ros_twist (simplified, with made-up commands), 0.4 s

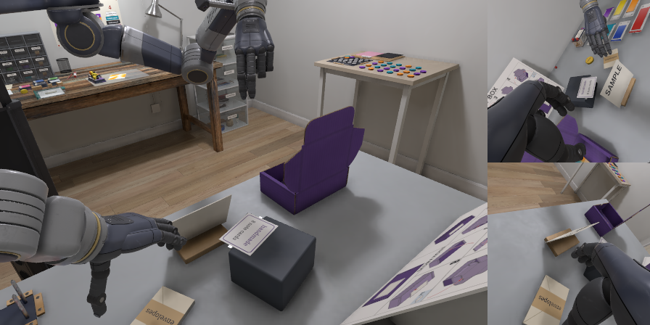R 504 -170 105, 0 3 -100, 6 100 3, 96, tips 15 -20 118, 21 112 120, 4 114 121, -12 115 117, -28 112 97. L 534 202 281, 3 -5 -100, -42 91 -6, 50, tips 15 -14 125, 23 -79 126, 6 -79 125, -10 -40 66, -22 -39 60. Base. Camera 800 -392 473, -37 78 -50, 91 41 -5

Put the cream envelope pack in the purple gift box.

right_twist: {linear: {x: 0.013, y: -0.010, z: -0.023}, angular: {x: -0.01, y: 0.01, z: 0.01}}
right_gripper: {position: 0.096}
right_thumb: {thumb_x: 0.000, thumb_y: 0.000, thumb_z: 0.000}
right_index: {index_x: 0.000, index_y: 0.005, index_z: 0.000}
right_middle: {middle_x: 0.000, middle_y: 0.000, middle_z: 0.000}
right_ring: {ring_x: 0.000, ring_y: 0.000, ring_z: 0.000}
right_little: {little_x: 0.000, little_y: 0.000, little_z: 0.000}
left_twist: {linear: {x: 0.000, y: 0.000, z: 0.000}, angular: {x: 0.00, y: 0.00, z: 0.00}}
left_gripper: {position: 0.050}
left_thumb: {thumb_x: 0.000, thumb_y: 0.000, thumb_z: 0.000}
left_index: {index_x: 0.000, index_y: 0.000, index_z: 0.000}
left_middle: {middle_x: 0.000, middle_y: 0.000, middle_z: 0.000}
left_ring: {ring_x: 0.000, ring_y: 0.000, ring_z: 0.000}
left_little: {little_x: 0.000, little_y: 0.000, little_z: 0.000}
cmd_vel: {linear: {x: 0.000, y: 0.000}, angular: {z: 0.000}}
